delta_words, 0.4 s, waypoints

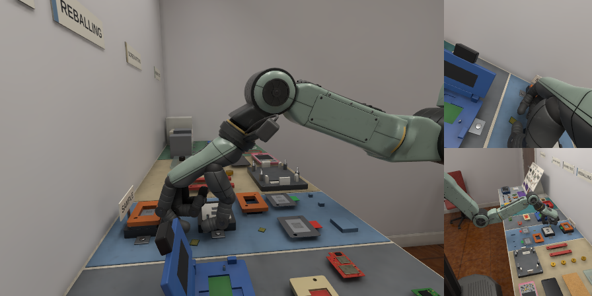R -46 216 357, 1 100 -9, -100 2 9, 7, tips 22 38 128, 24 75 130, 8 52 90, -14 48 80. Base. Camera 234, 0 20 98, 100 2 0

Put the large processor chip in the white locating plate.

R left 3 down 23 near 2 open 1t500500500i500500500m500500499r500500499 B500500500
